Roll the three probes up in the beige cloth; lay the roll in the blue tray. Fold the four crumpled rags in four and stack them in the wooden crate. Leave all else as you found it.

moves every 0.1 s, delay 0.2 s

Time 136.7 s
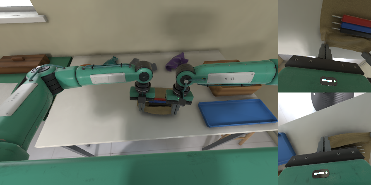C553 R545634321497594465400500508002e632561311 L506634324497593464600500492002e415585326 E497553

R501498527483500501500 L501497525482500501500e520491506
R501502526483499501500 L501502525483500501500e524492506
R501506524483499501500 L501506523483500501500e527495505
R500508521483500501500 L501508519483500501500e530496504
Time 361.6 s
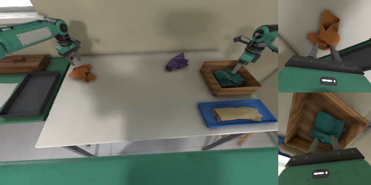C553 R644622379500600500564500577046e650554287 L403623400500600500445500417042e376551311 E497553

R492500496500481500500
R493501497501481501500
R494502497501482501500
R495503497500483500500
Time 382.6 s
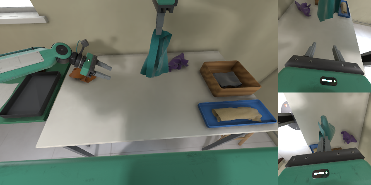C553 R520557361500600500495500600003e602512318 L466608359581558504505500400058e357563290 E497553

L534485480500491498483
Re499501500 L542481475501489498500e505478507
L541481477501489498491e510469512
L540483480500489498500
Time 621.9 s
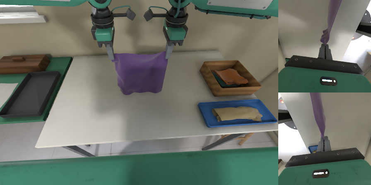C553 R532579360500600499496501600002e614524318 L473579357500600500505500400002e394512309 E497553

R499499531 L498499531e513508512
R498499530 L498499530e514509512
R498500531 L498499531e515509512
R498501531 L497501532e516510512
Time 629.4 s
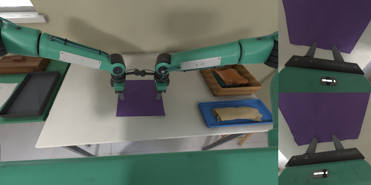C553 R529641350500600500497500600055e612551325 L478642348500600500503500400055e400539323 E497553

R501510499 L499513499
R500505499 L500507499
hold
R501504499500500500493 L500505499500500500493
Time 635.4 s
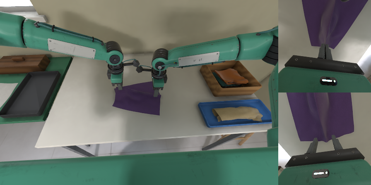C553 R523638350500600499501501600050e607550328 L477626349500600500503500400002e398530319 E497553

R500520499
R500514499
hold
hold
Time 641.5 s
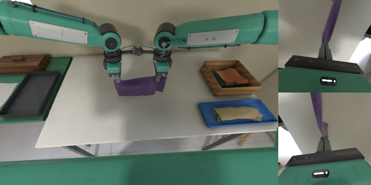C553 R525609350500600500495500600002e612535323 L477610347500600500505500400002e395522315 E497553

hold
hold
hold
R500503499500500496500
R500506499501500493500
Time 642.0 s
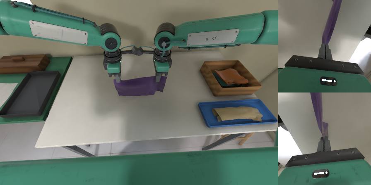C553 R525609350500600500496500600002e611535323 L477610347500600500505500400002e395522315 E497553

R499507499501500491500
R500506499501500492500
R500504499500500495500
R500501499500500498500
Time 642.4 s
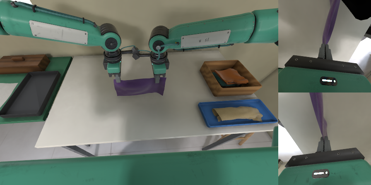C553 R525612350511599501496500600002e605534326 L477610347500600500505500400002e395522315 E497553

hold
hold
hold
hold
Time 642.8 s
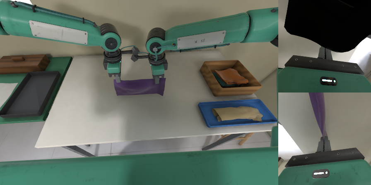C553 R525612350513599501496500600002e604534326 L477610347500600500505500400002e395522315 E497553

hold
hold
hold
hold
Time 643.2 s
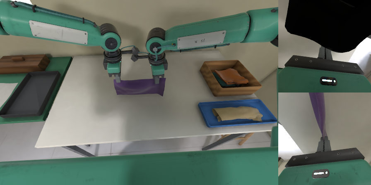C553 R525612350513599501496500600002e604534326 L477610347500600500505500400002e395522315 E497553

hold
hold
R500507505 L499507505
R499514511 L499514511
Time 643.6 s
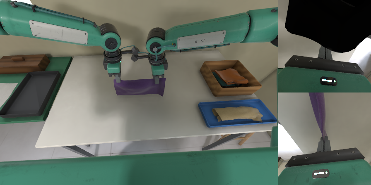C553 R525612350513599501496500600002e604534326 L477610347500600500505500400002e395522315 E497553

R499518516 L499518515
R499517517 L499517517
R499517518 L499517518
R499517520 L498517520e509513509
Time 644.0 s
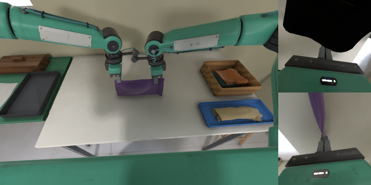C553 R524619356513599500496500600002e602539328 L477617353500600500505500400002e397527318 E497553

R498517522 L498518523
R498517524 L499517524
R499517524e488511506 L499518524
R499516524 L498516524
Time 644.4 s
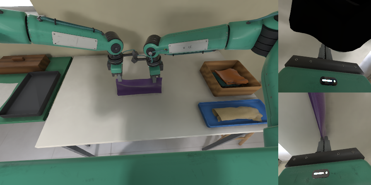C553 R524628367513599500496500600002e598544331 L476626364500600500505500400002e400533321 E497553

R498515522 L498516522
R499514521 L498515521e512514508
R499513521 L498514521
R499513521 L499513521
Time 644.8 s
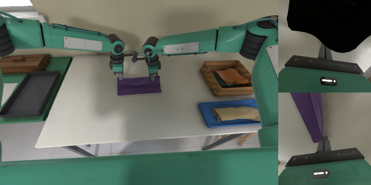C553 R523634375513599500496500600002e593548333 L476632373500600500505500400002e404539324 E497553

R499512522 L499513521
R498512522 L498513522
R498511524 L498513524
R498510523 L499513524
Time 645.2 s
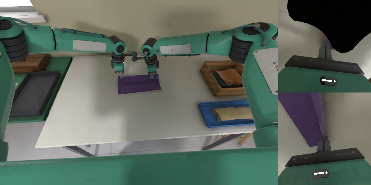C553 R523640385513599500496500600002e588554335 L475638382500600500505500400002e408546327 E497553

R500506515 L499508515e513511505
hold
L500498499
hold
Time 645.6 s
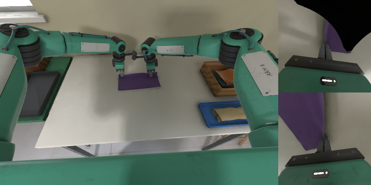C553 R523643392513599500495500600002e584557336 L475642389500600500505500400002e412550328 E497553

hold
R500500500
L500499500
L500499500
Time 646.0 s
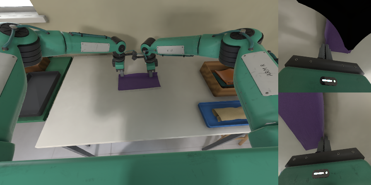C553 R523643392513599501495500600002e584557336 L475642389500600500505500400002e412550328 E497553

hold
hold
R500499503500500500513 L500501503500500500513
R500499507500500500524 L500502507500500500524
R499499508 L499501508
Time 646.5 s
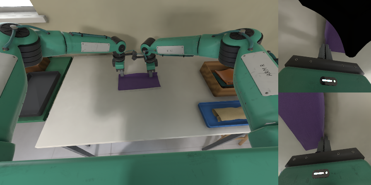C553 R523643393513599501495500600008e583557336 L475643390500600500505500400014e413551329 E497553

R499499507500500500512 L499500507500500500512
R499498506 L499498507
R500497507 L500497506
R500493509 L500493506501500500500
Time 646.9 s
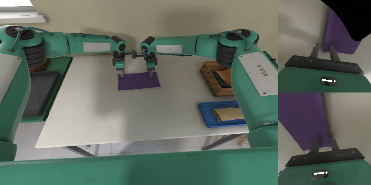C553 R522643396513599500496500600038e581558336 L475643393500600500505500400038e415553329 E497553

R499487512 L500487505
R499479509 L500479504
R499475504500500500503 L500475502500500500503e503488499
R500482500 L500482500
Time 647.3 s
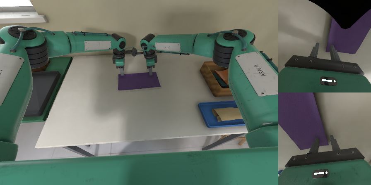C553 R522640400513599500496500600038e578557337 L475640396500600500505500400038e416551329 E497553

hold
hold
hold
R500499499
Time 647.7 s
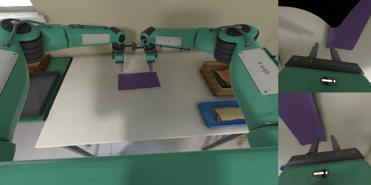C553 R522634401513599500496500600041e579555337 L475634397500600500505500400041e416548329 E497553

hold
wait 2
R498497495501506501500 L491495492
R495495491501513502505 L482491486
R493494489501516503500 L477488483
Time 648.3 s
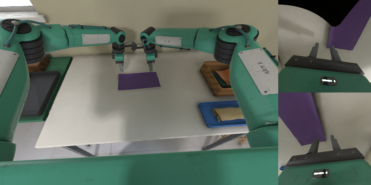C553 R522634400512599500499500600041e579554336 L473633396500600500505500400041e414547328 E497553

R493494490501517503504 L478488483
R494495490501517503500 L479489483
R494495490501517503503e501496500 L480490483e479490490
R493495490501516503500 L479490483
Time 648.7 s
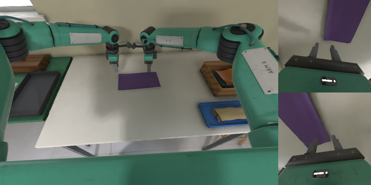C553 R519632397508600499523499597050e582553336 L464629389500600500505500400041e403543324 E497553

R493494490501516503503 L479489483
R494494490501516503500 L480489483
R494494490501516503504 L482490483
R494496490501516503500 L484491482
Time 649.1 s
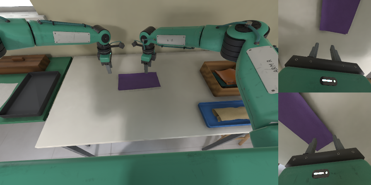C553 R516630393503600500546499589056e584551336 L455625383500600500505500400041e393538319 E497553

R493497490500517502500 L486492482e485493489
R492499491500517501500 L488492482e487494490
R491501491500517501503 L489492482e487493489
R491504490500518500500 L489492481
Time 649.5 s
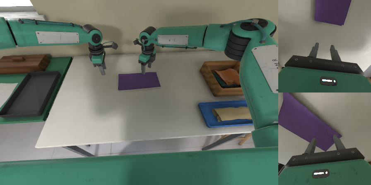C553 R513629390501600500564500577060e585550335 L449622377500600501505501400041e385535313 E497553

R491505490500519500500 L490492482
R491505490500518500500 L490493482
R492505491500518500504 L490492482
R491505491500518500500 L490492481
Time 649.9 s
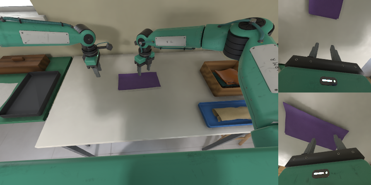C553 R509631385500600500584500555063e583550336 L444619368500600500505500400041e378532308 E497553

R491505491500518500500 L490493481
R490505490500518500500 L490493482
R491505490500518500500 L490493482
R491505491500518500500e491499501 L490492481e489496487
